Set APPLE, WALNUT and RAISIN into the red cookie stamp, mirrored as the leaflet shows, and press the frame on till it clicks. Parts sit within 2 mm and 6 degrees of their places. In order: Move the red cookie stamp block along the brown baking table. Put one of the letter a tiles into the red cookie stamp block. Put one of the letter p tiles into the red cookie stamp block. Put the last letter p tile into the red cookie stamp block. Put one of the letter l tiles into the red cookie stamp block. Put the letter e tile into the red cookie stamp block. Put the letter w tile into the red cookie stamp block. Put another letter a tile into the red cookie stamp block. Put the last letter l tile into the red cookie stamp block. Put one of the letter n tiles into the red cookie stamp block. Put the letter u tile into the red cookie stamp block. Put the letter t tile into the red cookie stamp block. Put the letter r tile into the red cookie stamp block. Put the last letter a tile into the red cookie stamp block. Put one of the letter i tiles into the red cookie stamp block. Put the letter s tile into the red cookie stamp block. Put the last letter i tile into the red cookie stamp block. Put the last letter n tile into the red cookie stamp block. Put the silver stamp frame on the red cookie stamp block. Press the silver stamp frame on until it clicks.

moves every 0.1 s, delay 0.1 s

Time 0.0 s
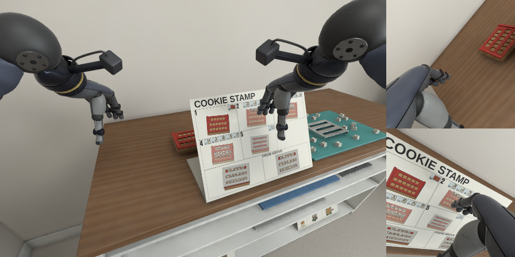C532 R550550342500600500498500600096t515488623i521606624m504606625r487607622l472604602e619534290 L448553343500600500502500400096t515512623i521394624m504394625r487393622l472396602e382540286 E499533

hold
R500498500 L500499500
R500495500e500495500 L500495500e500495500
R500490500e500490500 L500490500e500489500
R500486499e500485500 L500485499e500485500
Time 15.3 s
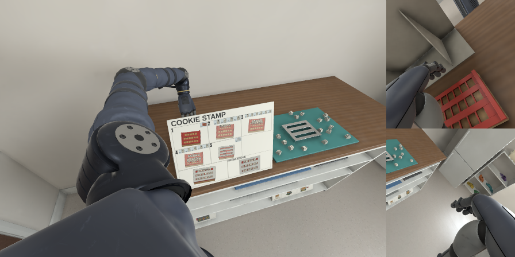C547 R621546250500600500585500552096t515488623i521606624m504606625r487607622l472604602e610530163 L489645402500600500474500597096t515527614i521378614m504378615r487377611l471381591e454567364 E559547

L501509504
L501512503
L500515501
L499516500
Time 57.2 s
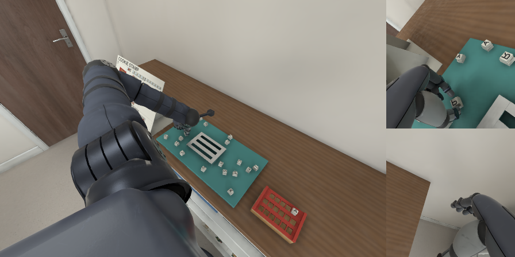C547 R621546250500600500585500552096t515488623i521606624m504606625r487607622l472604602e610530163 L491655393500600500540500408010t515470624i515435626m507456574r490460566l479461559e437559358 E559547

hold
Lt500496500i500505500
Lt500495500i500506500
Lt500495500
Lt500499500
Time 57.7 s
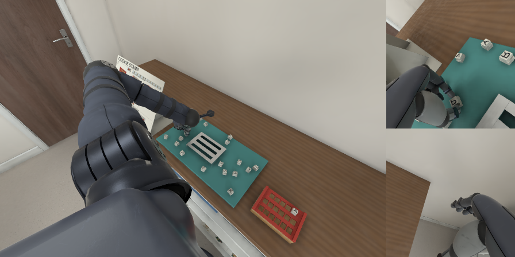C547 R621546250500600500585500552096t515488623i521606624m504606625r487607622l472604602e610530163 L491655393500600500540500408006t515468625i515438626m507456574r490460566l479461559e437560358 E559547

Lt501495498i501507498r500500499l500500499
Lt501493497i501508497m500500497r500500497l500500498
Lt501491497i501509497l501500497
Lt501491498m500500497r500500497
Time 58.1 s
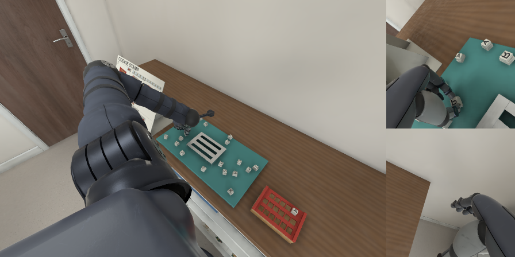C547 R621546250500600500585500552096t515488623i521606624m504606625r487607622l472604602e610530164 L491655393500600500540500408004t515467624i516441625m507456573r490460565l478461559e437560358 E559547

Lt501490498i501509498m500500497r500500497l501499498
Lt501489497i502510497m500500497l500500498
Lt501488496i502511496m500500497r500500497l500500498
L500499500t501487496i502513496m500500497l500500498
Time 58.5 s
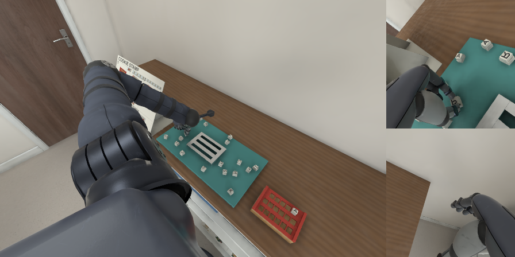C547 R621546250500600500585500552096t515488623i521606624m504606625r487607622l472604602e610530164 L491655393500600500540500408003t515466624i516442626m507456569r490460561l479460556e437560358 E559547

L500490500t501486496m500500497r500499497l501499498
L501481500
L506481499502503500500i502513495m500500497r500499498l500499498
L512485496504507501500
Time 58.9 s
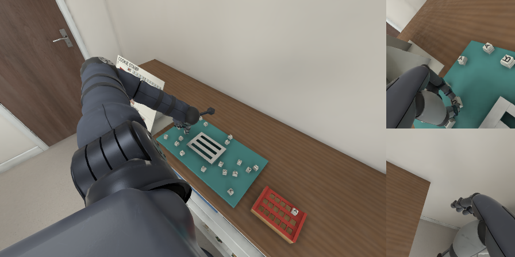C547 R621546250500600500585500552096t515488623i521606624m504606625r487607622l472604602e610530163 L492651393500600500540500408002t515466624i516442626m507456566r490459558l479460553e437556358 E559547

L523486493503514501500
L534485490500521500500t502487496m500499498r499499499l500499499
L543485484500528500500
L550485479500533500500
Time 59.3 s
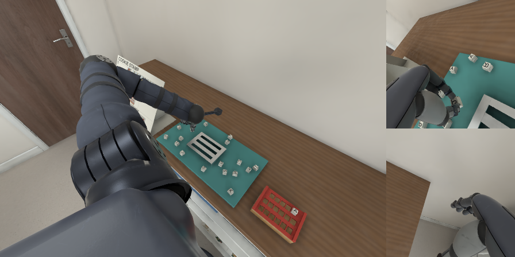C547 R621546250500600500585500552096t515488623i521606624m504606625r487607622l472604602e610530164 L501644390500600504520504402002t515466624i516442626m507456563r490459557l478459552e437556358 E559547

L551485476500534500500r500499499
L549486474500534500500
L547488472500535499500
L545490470500535499500e510511503
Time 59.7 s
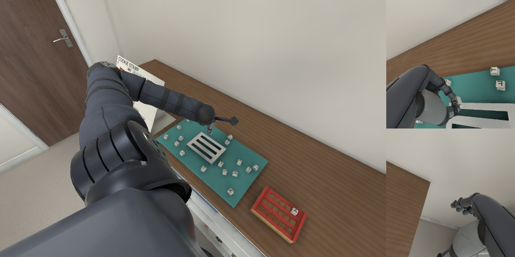C547 R621546250500600500585500552096t515488623i521606624m504606625r487607622l472604602e610530164 L524638380501600504469504405003t515466624i516442626m507455562r490458556l478458551e439562359 E559547

L543490468500535500500e514512504
L541491467499535500500
L539493466499535499500
L536494466499534499500
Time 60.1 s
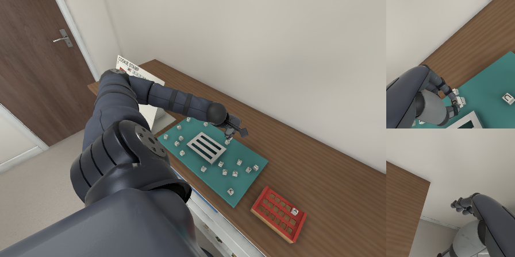C547 R621546250500600500585500552096t515488623i521606624m504606625r487607622l472604602e610530164 L543633366502600503424504435003t515466624i516442626m507455562r490457556l478458551e445568361 E559547

L533495466499534500500
L531495466500535500500
L529496466500535499500
L527498466499535499500
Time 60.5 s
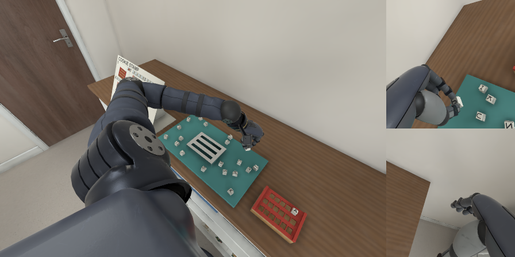C547 R621545250500600500585500552096t515488623i521606624m504606625r487607622l472604602e610530164 L559631351503600501402503483003t515466624i516442626m507455562r490457556l478458551e455575362 E559547

L524499467499535500500
L522500467500535500500
L520501468500535500500
L518503469500535500500
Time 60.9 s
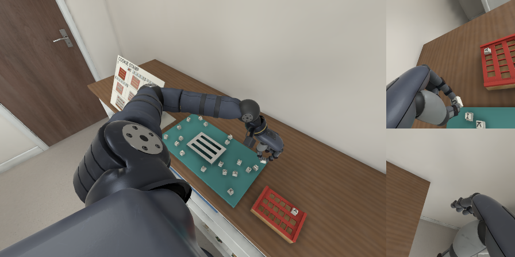C547 R621545250500600500585500552096t515488623i521606624m504606625r487607622l472604602e610530164 L570630336504600498407504536003t515466624i516442626m507455562r490457556l478458551e469581363 E559547

L517503471500534499500
L515504472500534500500
L513505473500535500500e543507490
L512506475500535500500e544504488
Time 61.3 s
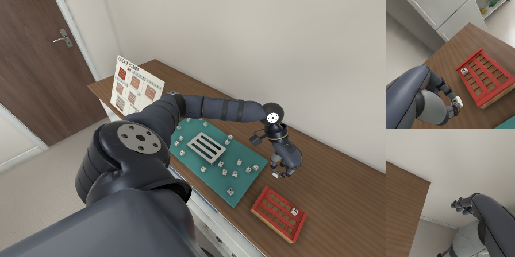C547 R621545250500600500585500552096t515488623i521606624m504606625r487607622l472604602e610530164 L577632323502600497438504578003t515466624i516442626m507455562r490457556l478458551e487587360 E559547

L511507477500535500500
L510508478500535500500
L509510480500534500500
L508511482500534500500
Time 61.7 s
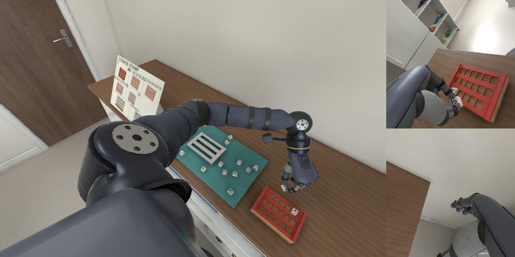C547 R621546250500600500585500552096t515488623i521606624m504606625r487607622l472604602e610530163 L582635312500600496488504599003t515466624i516442626m507455562r490457556l478458551e506589354 E559547

L506511483500535500500
L505512485500534499500
L505512489500530499500
L504511492501525500500
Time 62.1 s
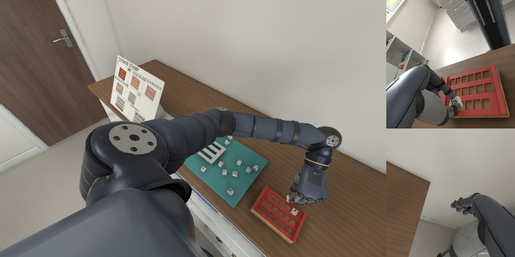C547 R621546250500600500585500552096t515488623i521606624m504606625r487607622l472604602e610530164 L585640305498600496539505592003t515466624i516442626m507455562r490457556l478458551e524589343 E559547

L502510495501518500500
L501507497500512500500e511496491
L500505499500507500500
L500503500t503487496i502512496
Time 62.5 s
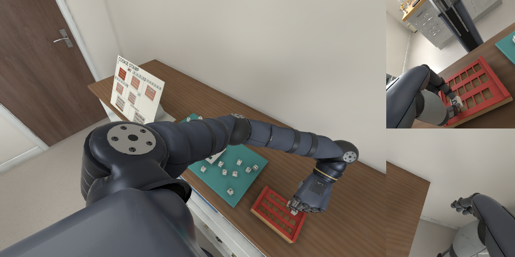C547 R621546250500600500585500552096t515488623i521606624m504606625r487607622l472604602e610530164 L587645302497600497565504576003t515466624i516442626m507455562r490457556l478458551e532588336 E559547

hold
hold
hold
L501504499
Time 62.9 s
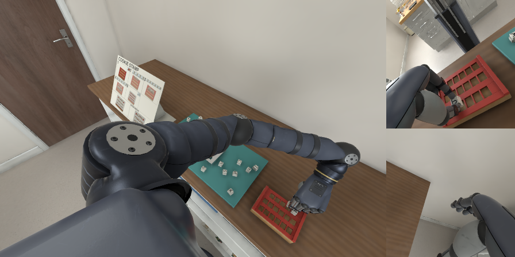C547 R621546250500600500585500552096t515488623i521606624m504606625r487607622l472604602e610530164 L587645302497600497566504575003t516466624i516442626m507455562r490457556l478458551e533588335 E559547

L501509498
L501509499
L500507500
L500506500
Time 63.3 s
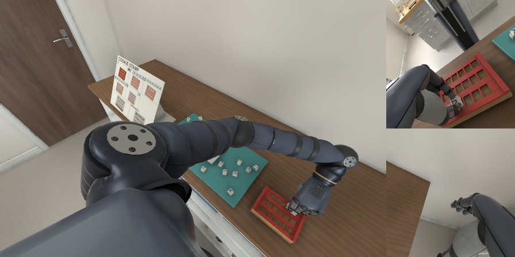C547 R621546250500600500585500552096t515488623i521606624m504606625r487607622l472604602e610530164 L587648302497600497566504575003t516466624i516442626m507455562r490457556l478458551e533589334 E559547

L500505500
L500503500
L500504500
hold
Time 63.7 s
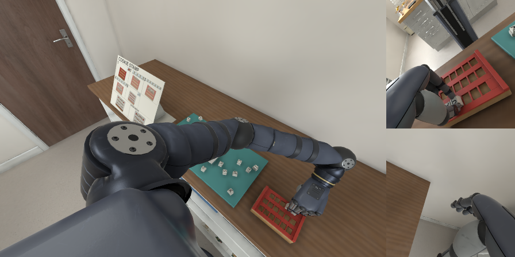C547 R621546250500600500585500552096t515488623i521606624m504606625r487607622l472604602e610530164 L587650301497600497566504575003t516466624i516442626m507455562r490457556l478458551e533590333 E559547

L499503501
hold
hold
L498497502
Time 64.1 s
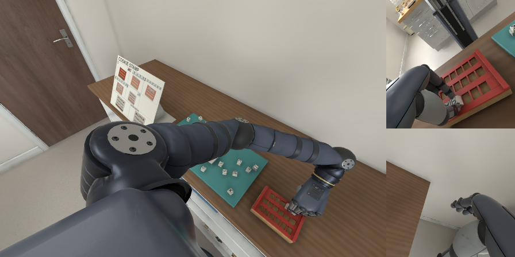C547 R621546250500600500585500552096t515488623i521606624m504606625r487607622l472604602e610530164 L587650301497600497566504575003t515466624i516442626m507455562r490457556l478458551e534590333 E559547

R500500501 L498493502
L500494501
hold
L500499499t501486496
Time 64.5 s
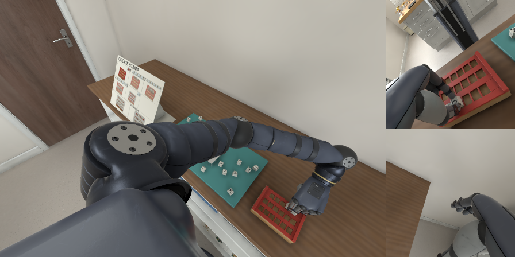C547 R621546250500600500585500552096t515488623i521606624m504606625r487607622l472604602e610530164 L587648302497600497566504575003t516466624i516442626m507455562r490457556l478458551e533589334 E559547

hold
hold
hold
L500502500500503500500
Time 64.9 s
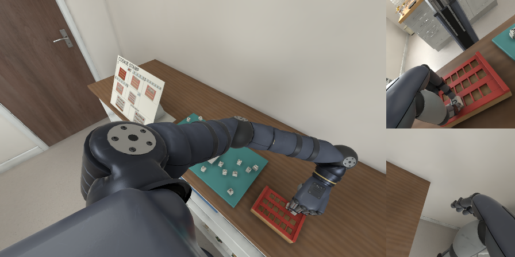C547 R621546250500600500585500552096t515488623i521606624m504606625r487607622l472604602e610530164 L587648302497600497566504575003t516465624i516442626m507455562r490457556l478458551e533589334 E559547

L501504499500505500500
R500500499 L501504498
L500504499
L500504500
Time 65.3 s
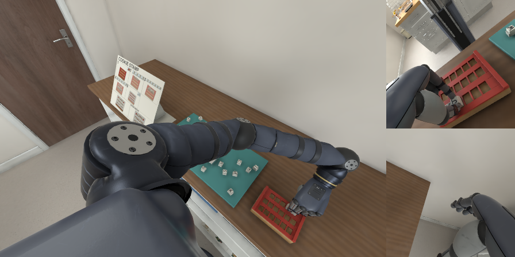C547 R621546250500600500585500552096t515488623i521606624m504606625r487607622l472604602e610530164 L587649301497600497570504572003t516465624i516442626m507455562r490457556l478458551e534589332 E559547

L500504500
hold
hold
Lt501490497i502510497
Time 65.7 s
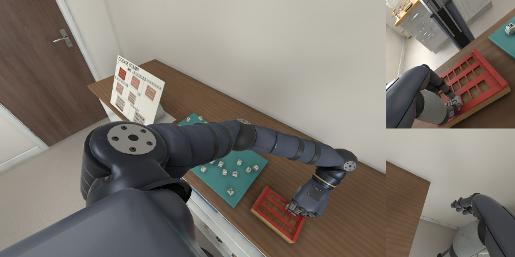C547 R621546250500600500585500552096t515488623i521606624m504606625r487607622l472604602e610530163 L588651301497600497570504572003t516465625i516442626m507455562r490457556l478458551e535590332 E559547

Lt500497499i500503499
Lt500501500i500499500
Lt500502500i499498500
Lt500503500i500497500
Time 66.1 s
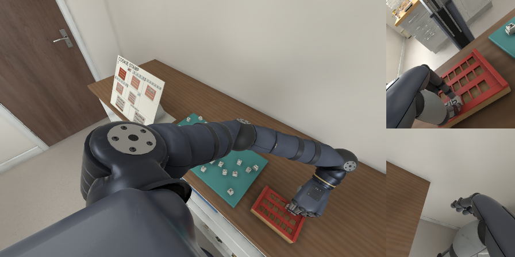C547 R621546250500600500585500552096t515488623i521606624m504606625r487607622l472604602e610530164 L588651301497600497570504572004t516466625i516441626m507455562r490457556l478458551e535590332 E559547

Lt500504500i499496500
Lt500505500i500495500m500501505r500500503l501502502
Lt500503500i500497500m500501504r500501504l500502505
Lm499501508r500502507l500501504
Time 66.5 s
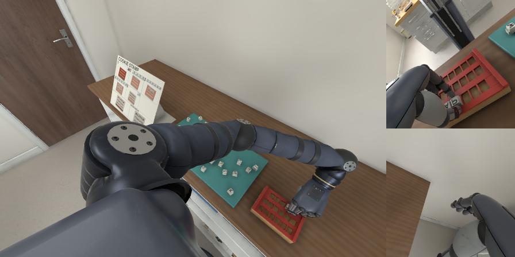C547 R621546250500600500585500552096t515488623i521606624m504606625r487607622l472604602e610530164 L587651301497600497569504572010t516471625i515436626m507455563r490458556l478459551e534590332 E559547

Lt500499500m499500505r500501504l500501503
L499498501501500499500r500499503l500500502
L499490501502500498500m500500502r500500502
L499483500502499496500m500500502r500500502l500500502
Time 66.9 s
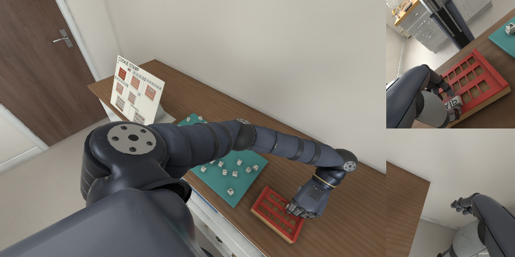C547 R621546250500600500585500552096t515488623i521606624m504606625r487607622l472604602e610530164 L587651301498600498570503572011t516471625i515435626m506456570r490459563l478461556e534590332 E559547

L496484500495495491500t499500500m500500502
L492488502489491487500m500500502r500500502l501500502
L488488504492484490500m500500502e462505530
L484486504497477497500r500501501
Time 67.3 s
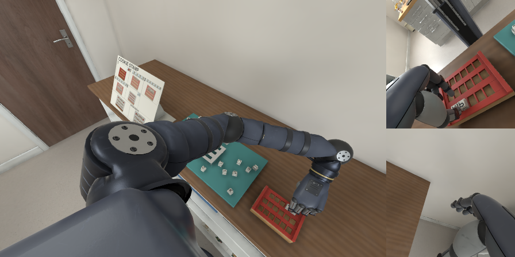C547 R621546250500600500585500552096t515488623i521606624m504606625r487607622l472604602e610530164 L586644301511599492564499577011t515471625i516435626m506456573r490459565l478461558e525591341 E559547

L477485506499470500500
L470485509500466500500l500501501
L464487514500464500500
L460489517499464500500
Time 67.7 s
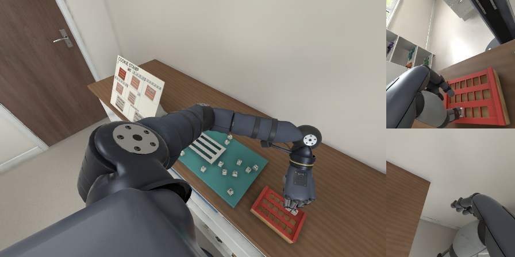C547 R621546250500600500585500552096t515488623i521606624m504606625r487607622l472604602e610530164 L577637304517599497525499597011t515471625i515435626m506456574r490460566l479461559e504591354 E559547

L457491520499464500500
L455493523499464500500
L453495525499464500500
L451497527500464500500
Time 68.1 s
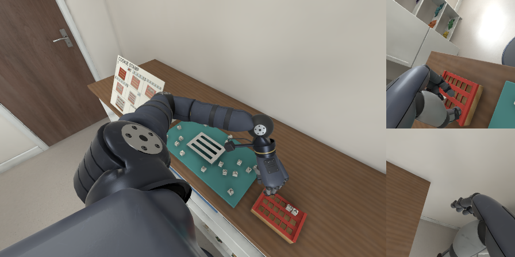C547 R621546250500600500585500552096t515488623i521606624m504606625r487607622l472604602e611530163 L558633313517598506470500595011t515471625i515435626m506456574r490460566l479461560e472585362 E559547

L450499530500464500500
L449501532500464500500
L449502534500465500500
L450502535500465500500e463433479
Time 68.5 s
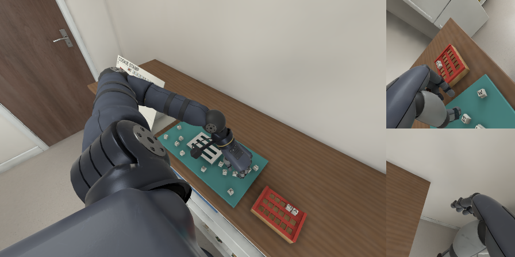C547 R621546250500600500585500552096t515488623i521606624m504606625r487607622l472604602e611530163 L535633327511598514424500565011t515471625i515435626m506456574r490460566l479461560e441562360 E559547

L451503536500466500500e469447475
L451504536500466500500e469465471
L451506537499466500500e467482468
R499499501 L451507539500465500500e464496465
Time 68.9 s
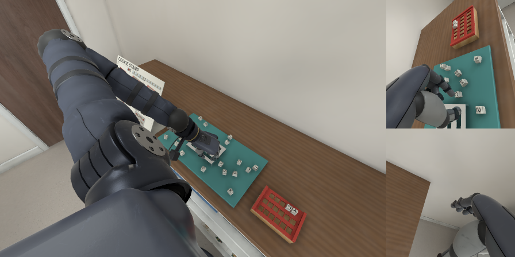C547 R621546250500600500585500552096t515488623i521606624m504606625r487607622l472604602e610530164 L512634343503598518402500517011t515471625i515435626m506456574r490460566l479461560e425538349 E559547

R499499501 L452509540500465501500e466505466
L453510539500465501500e473509470
L455511540500464501500
L457511541500464500500
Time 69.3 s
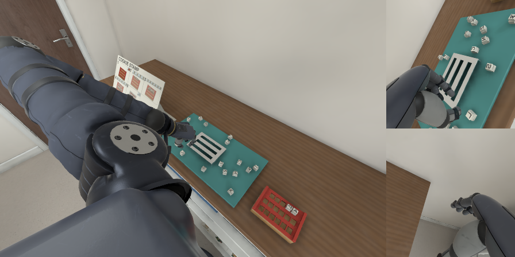C547 R621545250500600500585500552096t515488623i521606624m504606625r487607622l472604602e611530164 L491638360494599516407500464011t515471625i515435626m506456574r490460566l479461560e411538334 E559547

L461512540500464500500
R500500500 L464513539500465501500
L470513534501469501500
L478512528501474501500
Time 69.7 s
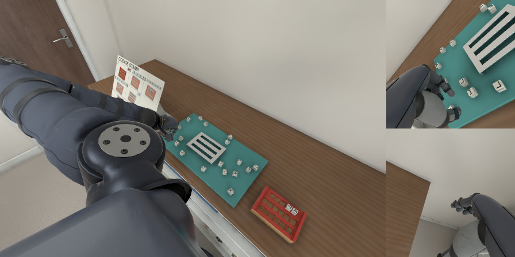C547 R621545250500600500585500552096t515488623i521606624m504606625r487607622l472604602e611530164 L472643378487599510439500420011t515471625i515435626m506456574r490460566l479461560e406545329 E559547

L486511520500481501500
L492510512500487501500
L497507505
R500500499 L500504501501498500500
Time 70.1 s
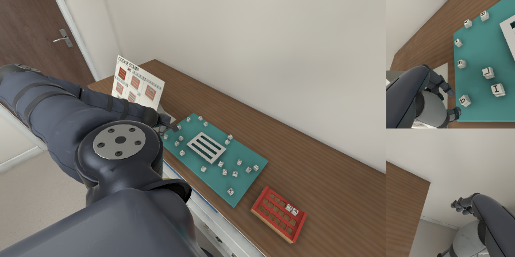C547 R621545250500600500585500552096t515488623i521606624m504606625r487607622l472604602e610530164 L465648387484599505467499406011t515471625i515435626m506456574r490460566l479461560e408550332 E559547

L500502500
hold
hold
hold
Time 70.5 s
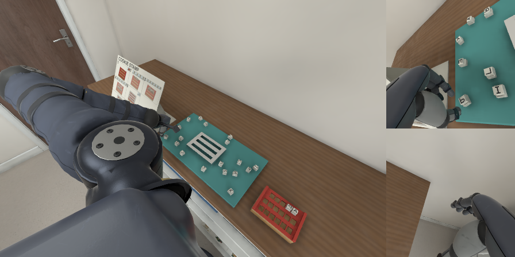C547 R621545250500600500585500552096t515488623i521606624m504606625r487607622l472604602e610530164 L465650387484598506469500405011t515471625i515435626m506456574r490460566l479461560e409551333 E559547

L503505501500501500500
L505511501500502500500e505507508
L504512501e504506507
L501510500e504504506
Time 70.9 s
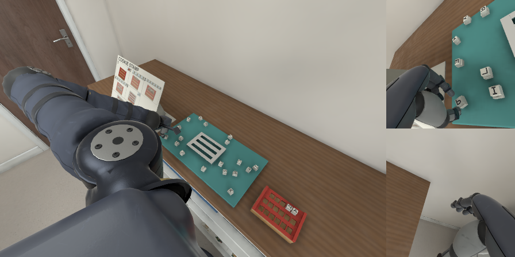C547 R621546250500600500585500552096t515488623i521606624m504606625r487607622l472604602e610530164 L466653387484598506467500406011t515471625i515435626m506456574r490460566l479461560e410552334 E559547

L500507500e502503504
Re501501501 L500505500e501503502
Le501502501
hold
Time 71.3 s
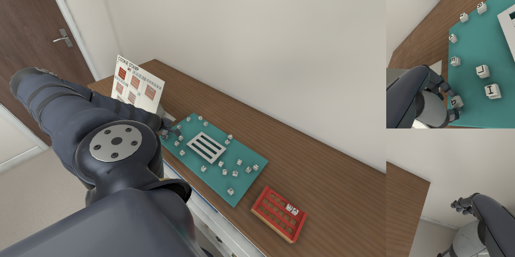C547 R621545250500600500585500552096t515488623i521606624m504606625r487607622l472604602e611530164 L466656388484598506467500406011t515471625i515435626m506456574r490460566l479461560e411554336 E559547

hold
Lt500495500i500506500
Lt500494500i500507500
Li500507500
Lt501497499i501505499
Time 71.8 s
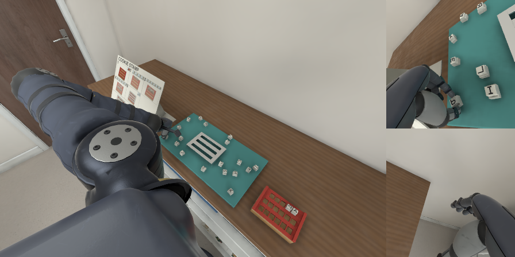C547 R621546250500600500585500552096t515488623i521606624m504606625r487607622l472604602e611530164 L466656388484598506467500406007t515469625i515438626m506456574r490460566l479461560e411554336 E559547

Lt501492497i502509496m500500499r500500499l500499498
Lm500500497r500500497l501500497
Lt501489497i501509497l501500497
Lm500500497r500500497l501500497
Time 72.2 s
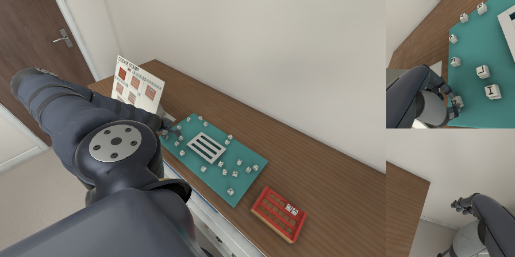C547 R621546250500600500585500552096t515488623i521606624m504606625r487607622l472604602e611530164 L466656388484598506467500406003t515467624i516442625m506456573r490460565l479461558e411554336 E559547

Lt501489497i501509498m500500497r500500497
Lt501488497i501510497m500500497l500499498
Lt502487497i502511497m500500497r500500497l500499498
L499500500t502486496i502512496m500500497l500499498
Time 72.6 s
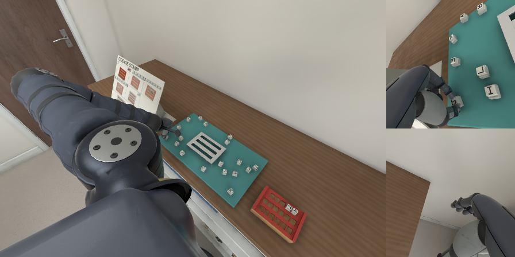C547 R621546250500600500585500552096t515488623i521606624m504606625r487607622l472604602e611530164 L466655388484598506467500406003t515466624i516442625m506456569r490460561l479461555e411554336 E559547

L499491500
L500482499500501500500t502485495i502513495m500500497r500499498l500499498
L505482497502503499500
L512486495503506499500
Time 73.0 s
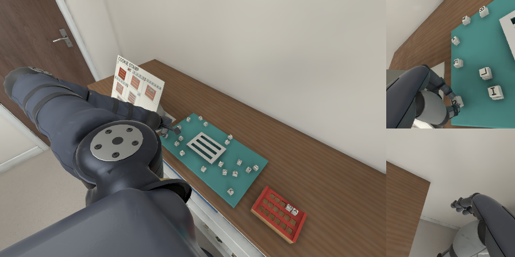C547 R621546250500600500585500552096t515488623i521606624m504606625r487607622l472604602e611530164 L466651387484598506466500406002t515466624i516442626m506456566r490460559l479459553e410552334 E559547

L524487491502511499500t502486496i502513496m500499498r499499498l500499499
L535488487501516500500
L546489482500521500500
L553489478500524500500t502486495r500498499e512502516
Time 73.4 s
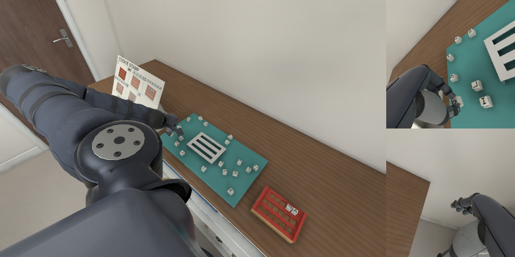C547 R621545250500600500585500552096t515488623i521606624m504606625r487607622l472604602e611530164 L476645384486598512451504413003t515466625i516442626m507455563r490459556l478458551e410551334 E559547

L555490475500526500500
L554491474500527499500
L553493472499528499500
L553494471499529500500
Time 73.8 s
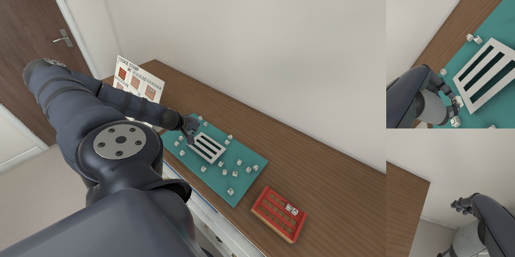C547 R621545250500600500585500552096t515488623i521606624m504606625r487607622l472604602e611530164 L501641373492598516422504438003t515465624i516442626m507455563r490457556l478458551e417551343 E559547

L552495470500530500500
L552495469500531499500
L551495468500532499500
L549496466500533500500
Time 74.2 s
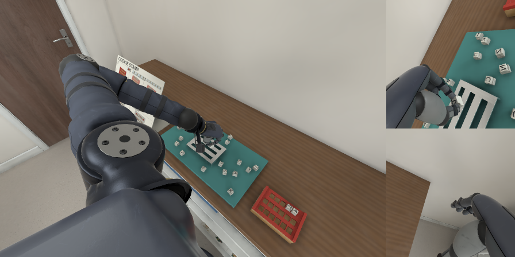C547 R621545250500600500585500552096t515488623i521606624m504606625r487607622l472604602e611530164 L525639360500598518402504480003t515465624i516442626m507455563r490457556l478458551e430554354 E559547

L547497466500534500500
L546498466500535500500e547506520
L543499466500535500500
L540499467500535499500
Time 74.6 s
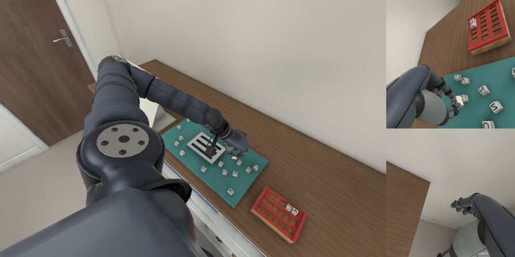C547 R621546250500600500585500552096t515488623i521606624m504606625r487607622l472604602e611530164 L546638345508598516405503532003t515465624i516442626m507455563r490457556l478458551e449558364 E559547

L536501467499535500500
L533501468500536500500
L530502470500536500500
L527503471499536500500
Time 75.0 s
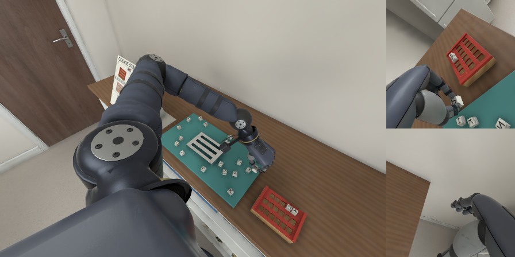C547 R621546250500600500585500552096t515488623i521606624m504606625r487607622l472604602e611530164 L563638330515598509435503576003t515465624i516442626m507455563r490457556l478458551e473560368 E559547

L524503472499536499500
L522503474499535499500e550513489
L519504476500535500500e550510486
L516505478500535500500e549511482
